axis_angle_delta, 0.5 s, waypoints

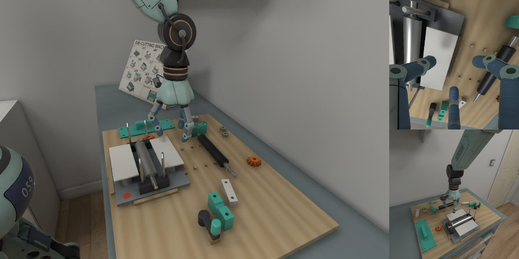R 470 -33 953, -3 1 -100, 97 -24 -3, 65, tips 0 -40 147, 35 20 146, -36 20 147. Base. Camera 308 -504 1237, 37 79 -49, 91 -41 3

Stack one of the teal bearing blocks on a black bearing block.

position: 6.9 5.7 -1.8; rotation: -0.02 -0.02 -1.00 39.8; gripper: 4.3; thumb: 0.0 1.1 -0.1; index: -1.0 -0.6 -0.1; middle: 1.1 -0.6 -0.2
base: 0.0 0.0 0.0
